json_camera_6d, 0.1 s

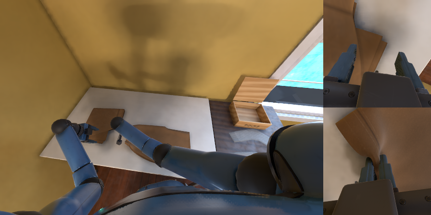R -212 194 857, 15 47 87, 99 -2 -16, 12. L -429 182 763, 20 40 89, 8 90 -43, 70. Base. Head -12 52. Camera 846, 0 -61 -79
{"right": {"position": [-0.212, 0.194, 0.857], "rotation": [0.054, -0.881, 0.470, 0.987, -0.024, -0.159], "gripper": 0.012}, "left": {"position": [-0.429, 0.182, 0.763], "rotation": [0.976, -0.156, -0.149, 0.079, 0.902, -0.425], "gripper": 0.070}, "base": [0.000, 0.000, 0.000], "head": [-0.211, 0.909]}

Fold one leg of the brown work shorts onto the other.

{"right": {"position": [-0.207, 0.183, 0.842], "rotation": [0.065, -0.879, 0.472, 0.991, 0.003, -0.132], "gripper": 0.008}, "left": {"position": [-0.428, 0.182, 0.763], "rotation": [0.977, -0.155, -0.149, 0.079, 0.902, -0.425], "gripper": 0.070}, "base": [0.000, 0.000, 0.000], "head": [-0.211, 0.909]}
